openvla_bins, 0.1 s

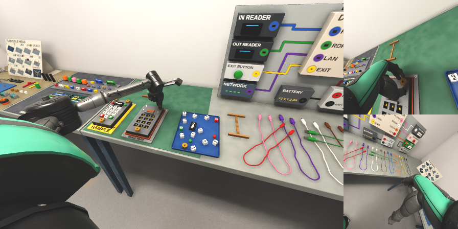R 482 149 23, 2 77 64, 79 -40 46, 96, tips 15 -12 123, 21 106 124, 4 106 125, -13 107 122, -28 104 102. L -63 -48 761, 4 77 64, 20 62 -76, 27, tips 14 -26 124, 24 -68 125, 6 -68 125, -9 -40 64, -21 -39 57. Base. Camera 505, -3 -77 -64

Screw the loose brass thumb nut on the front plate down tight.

128 128 128 128 128 128 255 128 128 128 128 128 128 128 128 128 128 128 128 128 128 128 128 128 128 128 94 100 72 128 128 128 128 128 128 128 128 128 128 128 128 128 128 128 128 128 128
